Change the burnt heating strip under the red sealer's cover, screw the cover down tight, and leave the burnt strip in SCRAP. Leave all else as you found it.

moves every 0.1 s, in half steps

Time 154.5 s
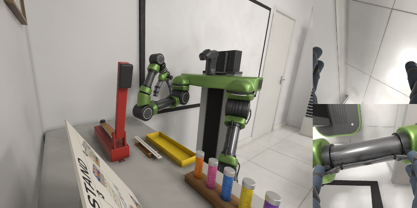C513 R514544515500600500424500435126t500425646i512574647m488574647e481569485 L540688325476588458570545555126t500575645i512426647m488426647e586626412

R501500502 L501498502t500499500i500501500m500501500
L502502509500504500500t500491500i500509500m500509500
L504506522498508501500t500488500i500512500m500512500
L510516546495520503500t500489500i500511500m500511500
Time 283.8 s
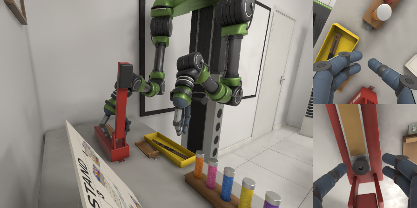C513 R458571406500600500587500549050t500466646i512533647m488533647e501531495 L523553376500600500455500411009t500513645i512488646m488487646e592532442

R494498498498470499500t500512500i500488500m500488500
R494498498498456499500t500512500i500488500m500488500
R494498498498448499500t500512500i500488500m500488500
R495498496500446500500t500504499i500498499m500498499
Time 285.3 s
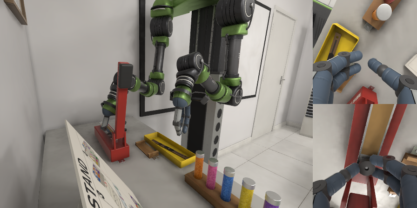C513 R456571405500600500560500580015t500484643i512516645m488517645e500531497 L523553376500600500455500411009t500513645i512488646m488487646e592532442

R502496501499514502500
R502496501499530502500
R499496502500542500500
R499496502498548499500
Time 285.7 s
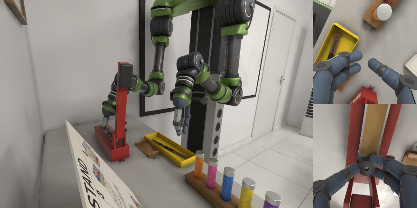C513 R456571405500600501568500573015t500484643i512515645m488517645e500531497 L523553376500600500455500411009t500513645i512488646m488487646e592532442

R500496500498552499500
R502496501499552502500
R500496500499554502500
R500496500499554502500
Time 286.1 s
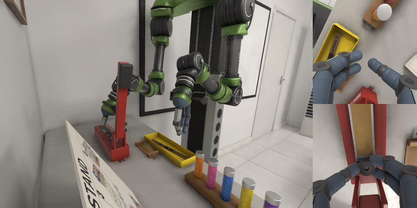C513 R456571405501600500585499553015t500484643i512515645m488517645e500531494 L523553376500600500455500411009t500513645i512488646m488487646e592532442

R500494500499554502500
R500494500499552502500
R500496500499544502500
R500496500499534502500t500530483i500474487m500471486
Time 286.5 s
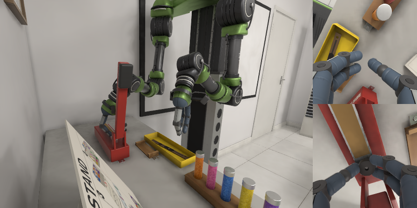C513 R456571406501600500596499529015t500484643i512516645m488517645e500530491 L523553376500600500455500411009t500513645i512488646m488487646e592532442

R500496500499526502500
R500496500499522502500
R500496500499520502500
R500496500499518502500
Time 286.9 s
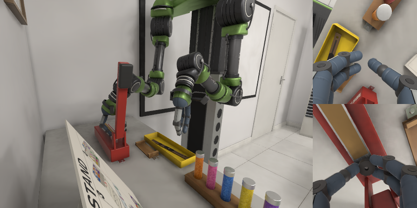C513 R456571406500600500598500517015t500484643i512516645m488517645e500530490 L523553376500600500455500411009t500513645i512488646m488487646e592532442

R500496500500514500500
hold
hold
hold
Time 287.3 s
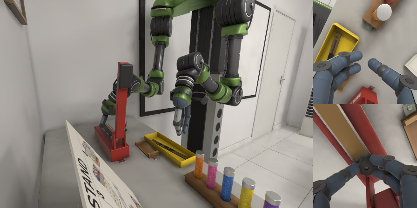C513 R456571406501600500599499512015t500484643i512516645m488517645e499529489 L523553376500600500455500411009t500513645i512488646m488487646e592532442

hold
R500496500499500502500t500516493i500486494m500485494
Rt500501500i500499500m500499500
Rt500499500i500501500m500501500
R500496500499502502500t500498500i500502500m500502500
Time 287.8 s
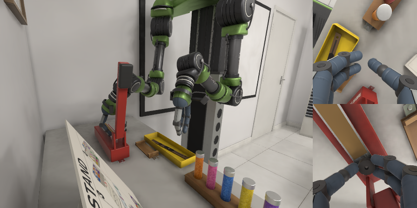C513 R456571406500600500599500513020t500482644i512518646m488519646e499529489 L523553376500600500455500411009t500513645i512488646m488487646e592532442

R499498502500504500500t500497500i500503500m500503500
R499496502t500491500i500508500m500508500
R500480506t500488501i500514500m500511500
R503464513500498500500t500489501
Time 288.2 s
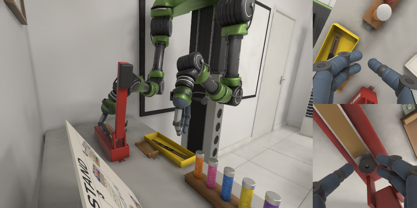C513 R456570406500600500599500511039t500472644i512528646m488528646e499529489 L523553376500600500455500411009t500513645i512488646m488487646e592532442

R503460540500490500500t500493501i500507500
R505472572500480500500i500501501m500503501
R507486608500470500500
R508494633500462500500
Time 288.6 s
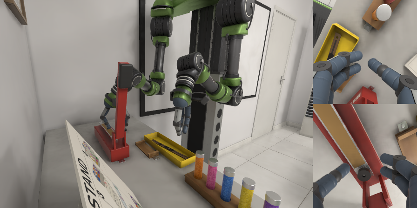C513 R456566416500600500598500521048t500468645i512532647m488532647e501531496 L523554376500600500455500411009t500513645i512488646m488487646e593532442

R508500648500458500500
R507508652500458500500
R501522650500470500500
R494538646500482500500
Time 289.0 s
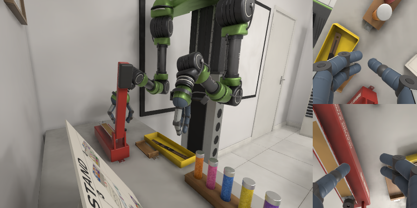C513 R457567438500600500592500540048t500467645i512532647m488532647e509533518 L523553376500600500455500411009t500513645i512488646m488487646e592532442

R487552642
R484560639
R484566624
R487566606
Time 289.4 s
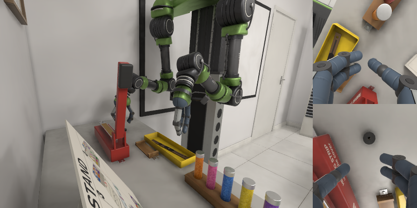C513 R454576458501600500591500542047t500467645i512532647m488532647e521530533 L523553376500600500455500411009t500513645i512488646m488487646e592532441

R492562573
R497554541
R499536518
R500522506
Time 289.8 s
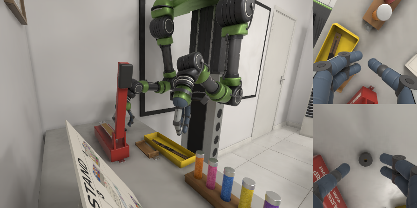C513 R454584465500600500591500542047t500467645i512532647m488532647e527528537 L523553376500600500455500411009t500513645i512488646m488487646e592532441

hold
hold
hold
hold
R501512498t500508501i500491500m500491500
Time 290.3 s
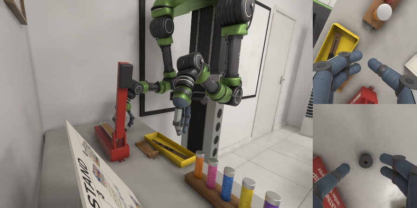C513 R453585466500600500591500542047t500468645i512531647m488532647e528528537 L523553376500600500455500411009t500513645i512488646m488487646e592532441

R501524498t500511501i500487500m500488500
R501534498t500512500i500487499m500487499
R500532500t500503499i500498499m500498499
R502524501t500506498i500495499m500495499
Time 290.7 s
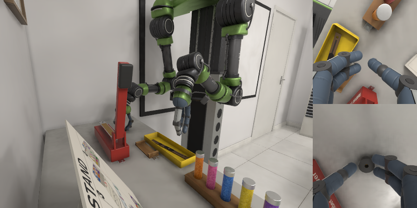C513 R453590465500600500591500542025t500478645i512520646m488521646e527529536 L523553376500600500455500411009t500513645i512488646m488487646e592532441

Rt500504500i500497500m500497500
Ri500496500
Rt500499500i500501500m500501500
Rt500504498i500496499m500497499
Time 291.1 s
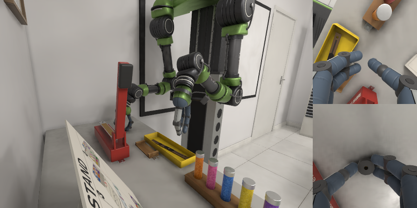C513 R453591465500600500591500542021t500481645i512518646m488519646e527529536 L523553376500600500455500411009t500513645i512488646m488487646e592532441

Rt500510495i500492497m500492497
Rt500514494i500489496m500489496
R500494500t500512496m500490497
R500470500
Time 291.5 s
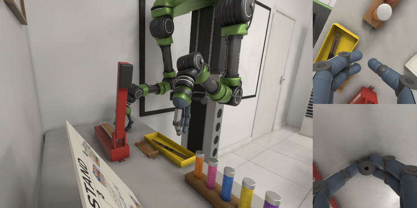C513 R453591465500600500591500542017t500483644i512517646m488518646e527529536 L523553376500600500455500411009t500513645i512488646m488487646e592532441

R497440497
R484410489500496500500
R469392477500492500500
R448388463500488500500
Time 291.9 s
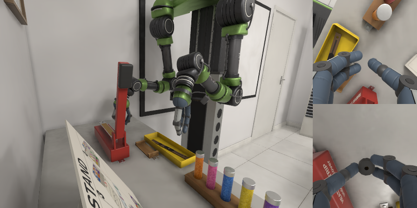C513 R451578463500600500590500544017t500483644i512517646m488518646e526529535 L523553376500600500455500411009t500513645i512488646m488487646e592532441

R431396449500486500500
R415422439
R407448432
R408472435
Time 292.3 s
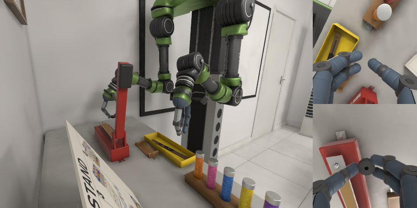C513 R438567454500600500588500548017t500483644i512517646m488518646e516533522 L523553376500600500455500411009t500513645i512488646m488487646e592532441

R419486442
R440500460
R463508475
R482510489
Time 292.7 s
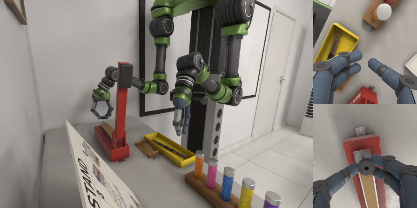C513 R429567448500600500588499548017t500483644i512517646m488518646e506533513 L523553376500600500455500411009t500513645i512488646m488487646e592532442

hold
hold
hold
R502500501
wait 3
R502500501
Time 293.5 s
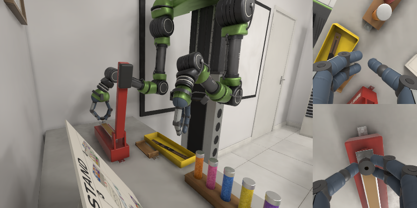C513 R428567447500600500588500548017t500483644i512517646m488518646e505533512 L523553376500600500455500411009t500513645i512488646m488487646e592532442

R500504500501500496500
R499506502502508494500
R499508502501524496500
R499510502501540498500
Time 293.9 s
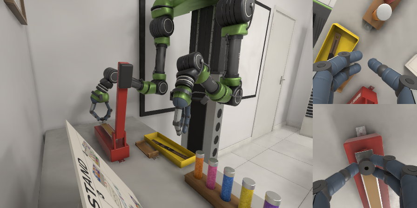C513 R428568447502600501590498543017t500483644i512517646m488518646e504533512 L523553376500600500455500411009t500513645i512488646m488487646e592532442

R499508502500550500500
R499508502500554500500
R501508502500556500500
R501508502500556500500
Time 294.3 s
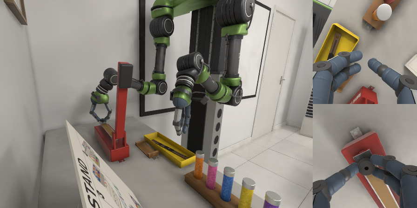C513 R428570447503600500599497517017t500483644i512517646m488518646e503533510 L523553376500600500455500411009t500513645i512488646m488487646e592532442

R501506502500556500500
R501502502500556500500
R501500502502556501500
R501498502502548501500
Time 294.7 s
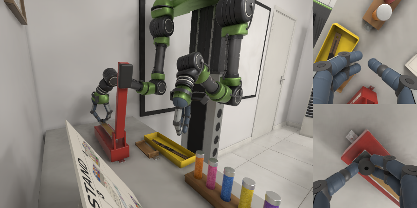C513 R428570448503600499599497487017t500483644i512517646m488518646e502533508 L523553376500600500455500411009t500513645i512488646m488487646e592532442

R499496502
R501494502500518500500
hold
hold
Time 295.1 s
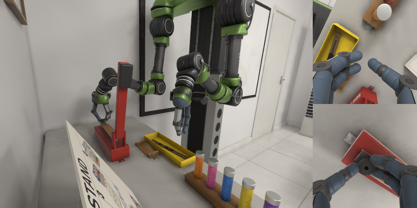C513 R428570448503600499597497477018t500483644i512517646m488518646e501533507 L523553376500600500455500411009t500513645i512488646m488487646e592532442

hold
R500496500
Rm500489496
hold
R502496501499498502500t500506498i500495498m500495498
R502498501499496502500t500499500i500499500m500500501
R501498502499488502500t500498500i500501500m500502500
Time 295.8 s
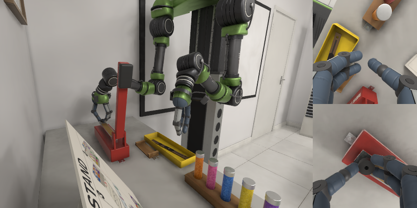C513 R428570448502600499597497477019t500482644i512518646m488519646e501533507 L523553376500600500455500411009t500513645i512488646m488487646e592532442

R503500503500478500500t500497500i500502500m500503500
R507500504500462500500t500497500i500503500m500504500
R513500506499446502500t500492501i500508500m500508500
R520500510499434502500t500484501i500517500m500515500
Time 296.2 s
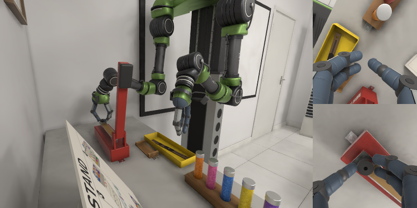C513 R429570448502600499600498493028t500478645i512522646m488523647e503533509 L523553376500600500455500411009t500513645i512488646m488487646e592532442

R524500511499428504500t500483501i500517500m500515500
R527500514499430504500t500487500m500511500
R528500512499436504500m500506500
R524498519499450504500
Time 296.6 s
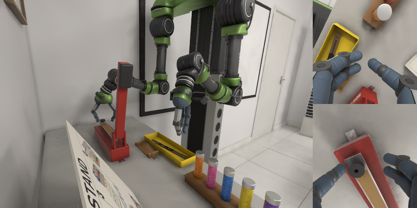C513 R432570449501600500596499529060t500461645i512538646m488538647e508533515 L523553376500600500455500411009t500513645i512488646m488487646e592532442

R519500530
R516500538
R520500541
R526500534t500506500
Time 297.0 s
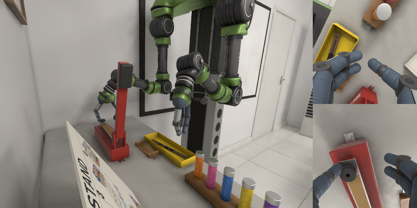C513 R434570454499600500591501542067t500455645i512538646m488539647e513533519 L523553376500600500455500411009t500513645i512488646m488487646e592532442

R532498519t500507500
R537500500t500508500
R536500481t500508500
R532500467t500507500
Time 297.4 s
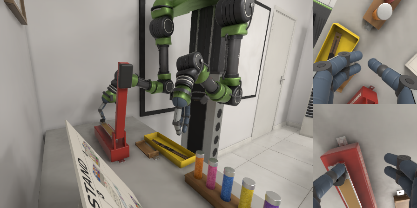C513 R439570457499600500591501541061t500461645i512538646m488539647e516533523 L523553377500600500455500411009t500513645i512488646m488487646e592532442

R525500455
R509500453t500498500
R493500457t500494500
R480500467t500492501
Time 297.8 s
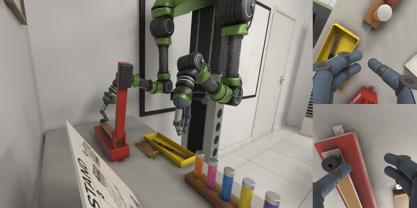C513 R442570450499600500591501542052t500469645i512538646m488539647e513533521 L523553376500600500455500411009t500513645i512488646m488487646e592532441

R469500483t500489501
R465500500t500487501
R464502517t500486501
R469502535t500486501
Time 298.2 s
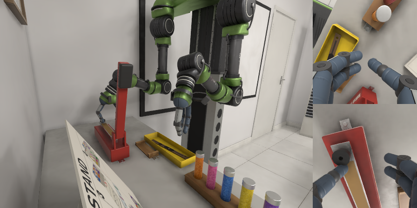C513 R438570447499600499590501543061t500461645i512538646m488539647e511533518 L523554376500600500455500411009t500513645i512488646m488487646e592532441

R478502550
R494500552
R508500546t500503500
R520498531t500505500
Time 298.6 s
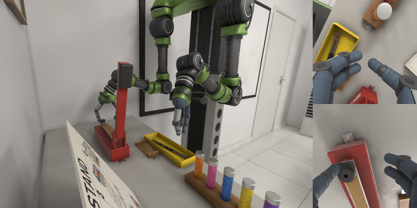C513 R435571455500600499591500542070t500451646i512538646m488539647e513533520 L523553377500600500455500411009t500513645i512488646m488487646e592532442

R527498514t500506500
R532500498t500507499
R534500483t500508499
R532500467t500509499
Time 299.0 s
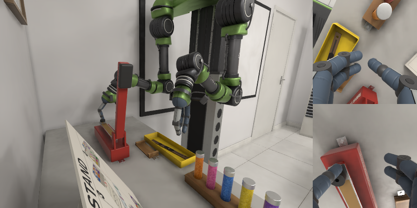C513 R438571457499600500591500540065t500457645i512538646m488539647e516533523 L522553377500600500455500411009t500513645i512488646m488487646e592532441

R525498455t500507500
R515498446
R497498451t500497501
R481500464t500493501
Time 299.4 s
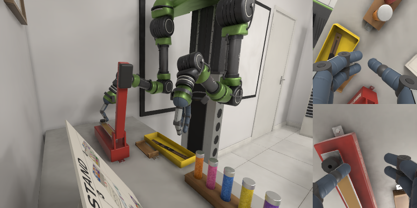C513 R442570450499600500591501541053t500469644i512538646m488539647e513533521 L523553376500600500455500411009t500513645i512488646m488487646e592532442

R468500481t500491501
R465500500t500489501
R464500517t500487501
R469500535t500487501
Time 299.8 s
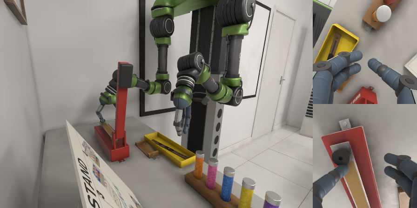C513 R438570447500600499590501543060t500462645i512538646m488539647e511533518 L523554376500600500455500411009t500513645i512488646m488487646e592532441

R478502550t500492501
R492502552
R505500547t500503500
R518500532t500506500
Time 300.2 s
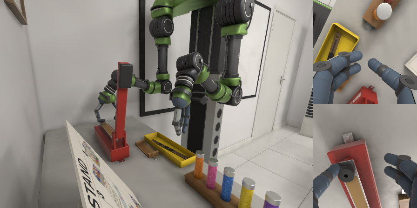C513 R435571454500600499591500542070t500451646i512538646m488539647e513533520 L522553377500600500455500411009t500513645i512488646m488487646e592532442

R527498514t500507500
R532500497t500507500
R535500481t500507500
R532500467t500508499
